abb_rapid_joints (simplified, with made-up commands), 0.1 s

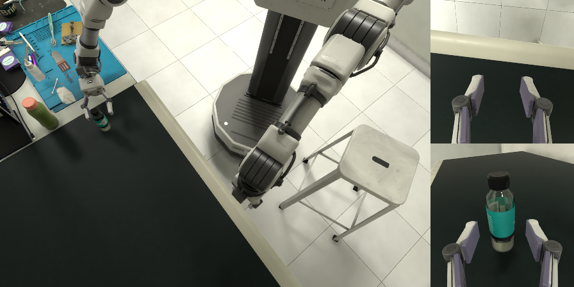R joints 80 43 57 95 -84 27, 606 -500 53, 75 63 -17, 64 -77 0, 62. L joints 104 -18 35 5 -68 -12, 719 50 182, 0 0 -100, 46 89 0, 48. Torso joints 708. Camera 915 13 904, -38 -11 -92, -37 93 4
T_ROB_R: MoveAbsJ [80.2,42.7,56.8,95.5,-83.6,26.8], v10, fine, tool0;
T_ROB_R: g_MoveTo 62.1;
T_ROB_L: MoveAbsJ [103.8,-17.6,35.5,4.6,-67.6,-12.0], v10, fine, tool0;
T_ROB_L: g_MoveTo 48.0;
Set_torso [707.7];

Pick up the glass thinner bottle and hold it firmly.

T_ROB_R: MoveAbsJ [79.2,40.3,55.2,97.8,-82.9,27.2], v150, fine, tool0;
T_ROB_R: g_MoveTo 56.4;
T_ROB_L: MoveAbsJ [104.3,-17.7,36.6,4.9,-66.7,-33.6], v50, fine, tool0;
